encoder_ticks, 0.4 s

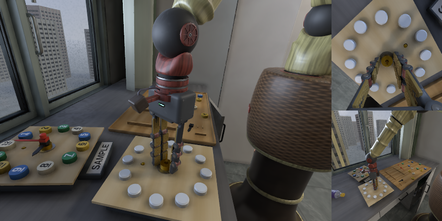R joints -54 38 32 73 0 37 167, 409 529 67, 0 0 -100, 92 -39 0, 34. Torso joints 263. Base. Camera 300 835 334, 34 -86 -39, -92 -38 5
1429,2475,2410,2880,2046,2472,3951,34,263,0,0,2048

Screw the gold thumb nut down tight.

1429,2484,2392,2891,2047,2470,3950,35,263,0,0,2048
